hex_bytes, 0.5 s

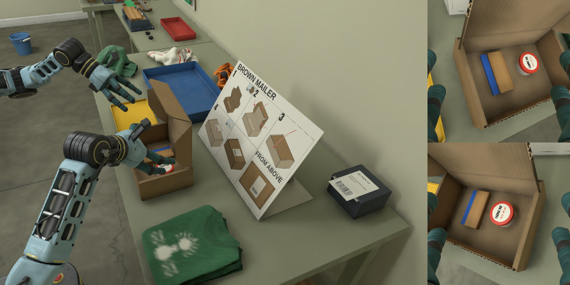R -145 540 618, 39 59 71, 65 37 -67, 105, tips 19 -60 131, 19 62 131, -19 60 131, -19 -60 131. L -244 542 849, 78 59 -20, 4 -37 -93, 105, tips 18 60 131, 19 -62 131, -19 -60 131, -19 60 131. Base. Camera 1579, 2 64 77, 100 -2 0

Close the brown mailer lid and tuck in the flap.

A5D8006FA79D72DC221158008008008007F2800800800800800800800A588016F485D70D3E411780080080080080C7FF800800800800800800800800800
